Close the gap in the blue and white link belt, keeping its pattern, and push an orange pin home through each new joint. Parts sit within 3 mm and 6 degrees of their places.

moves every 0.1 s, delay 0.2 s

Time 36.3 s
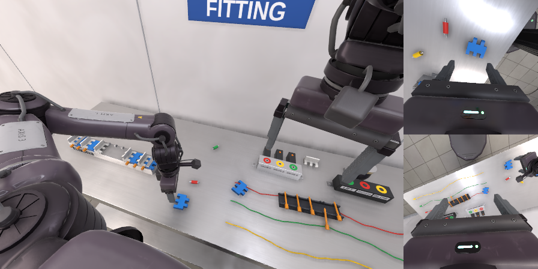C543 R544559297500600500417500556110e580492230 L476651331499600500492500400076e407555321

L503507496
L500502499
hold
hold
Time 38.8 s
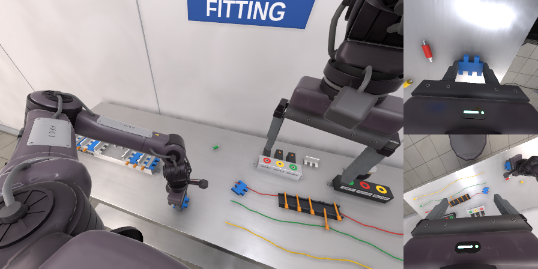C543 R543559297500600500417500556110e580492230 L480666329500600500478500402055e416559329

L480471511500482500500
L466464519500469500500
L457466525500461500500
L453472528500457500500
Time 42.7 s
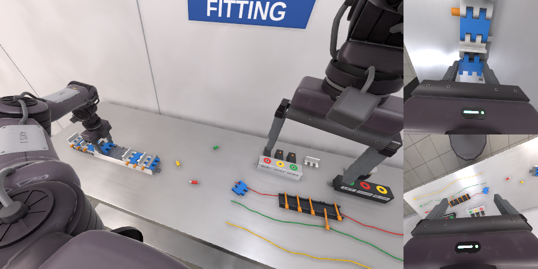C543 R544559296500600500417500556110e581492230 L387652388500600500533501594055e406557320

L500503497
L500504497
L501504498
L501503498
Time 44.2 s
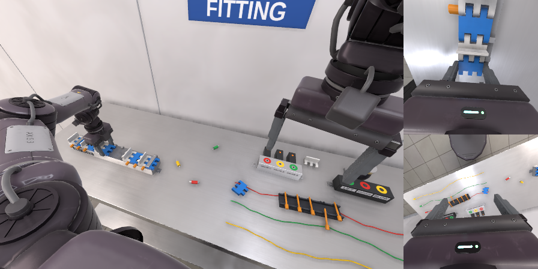C543 R544559296500600500417500556110e581492230 L387656388500600500533501594055e407558321

hold
L500493497
L500486497
L501476498
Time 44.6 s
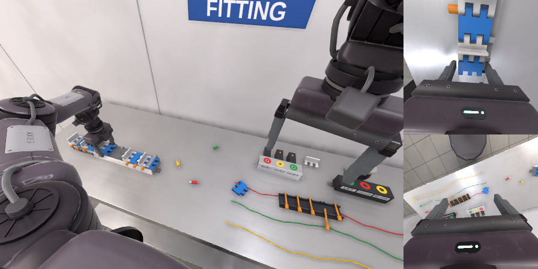C543 R544559296500600500417500556110e581492230 L388656388499600499533501594067e407558321

L501470498
L501475497
L501483497
L501491498
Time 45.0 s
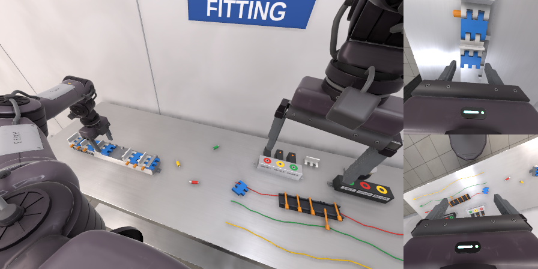C543 R544559296500600500417500556110e581492230 L388646388500600500533500594067e404556319

hold
hold
hold
hold
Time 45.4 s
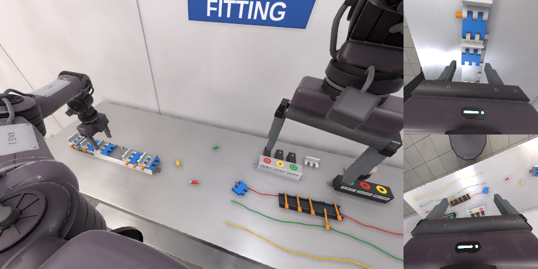C543 R544559296500600500417500556110e581492230 L388643388500600500533501594067e404555318

hold
hold
L501499499
hold
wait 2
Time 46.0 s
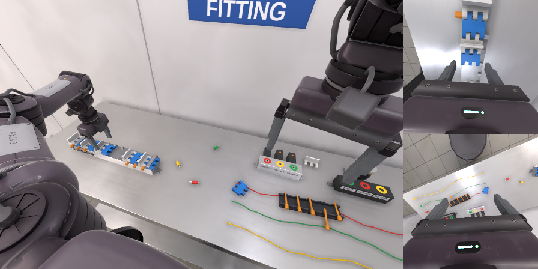C543 R544559296500600500417500556110e581492230 L388643388500600500533501594067e404555318

hold
B501498497
B505494487
B509487472
B514479458
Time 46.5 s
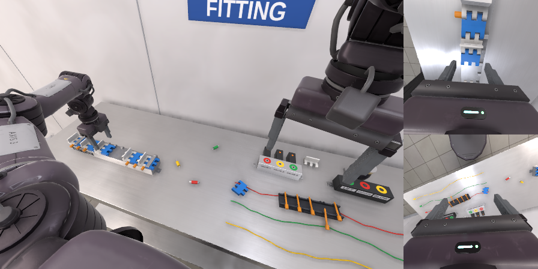C543 R544559296500600500417501556110e582492230 L388644388500600499533501594067e404555318

B518473447
B521469438
B522466432
B522464429
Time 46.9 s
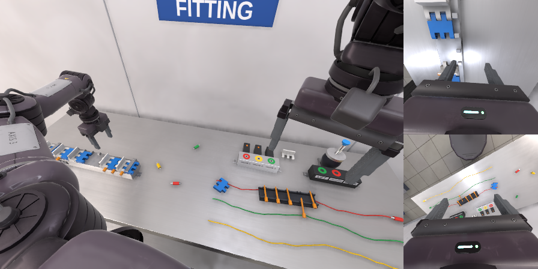C544 R545559296501600500417501556110e584493229 L389644388500600500533500594067e406555318

B522464429
B521467433
B519470439
B516474449
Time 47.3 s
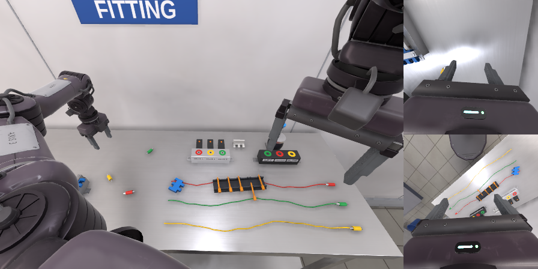C544 R544559296500600500417500556110e581492229 L388643388499600499533501594067e403555317

B513480460
B509488474
B504495488
hold
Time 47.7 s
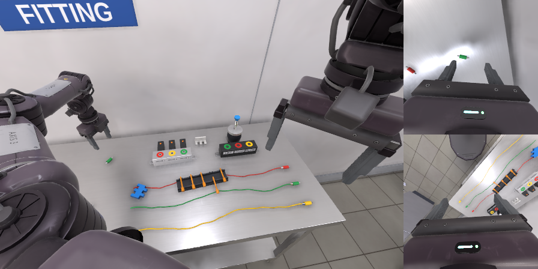C544 R543559296500600500417500556110e579492230 L387643388499600499533501594067e402555318

hold
hold
hold
hold
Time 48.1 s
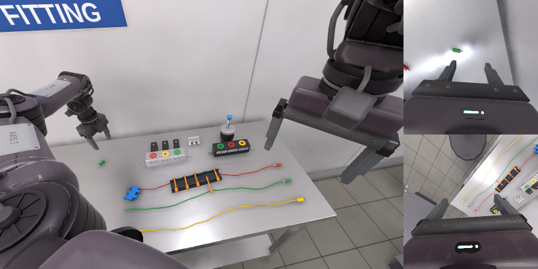C543 R543559296501600500417501556110e581492230 L387644388500600499533501594067e404555318

hold
hold
hold
hold
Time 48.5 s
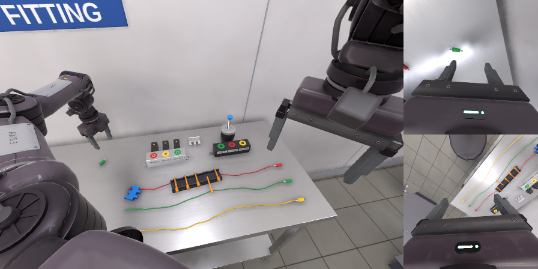C543 R544559296500600500417500556110e581492230 L388643388499600500533501594067e404555318

L504495499501501500508
L511491500501503500500
L526492503502507501500
L541496507504512501500
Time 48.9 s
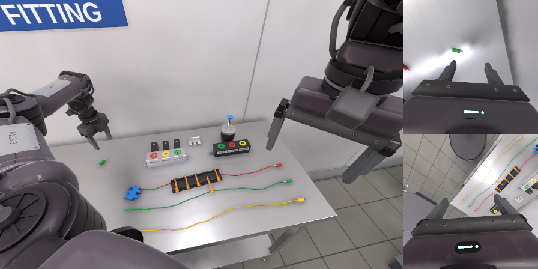C543 R544559296500600500417501556110e582492230 L388643388500600500534500594067e404555318

L551499510505515501500
L556500512505517501500
L559501513505518502500
L559502513505518503500
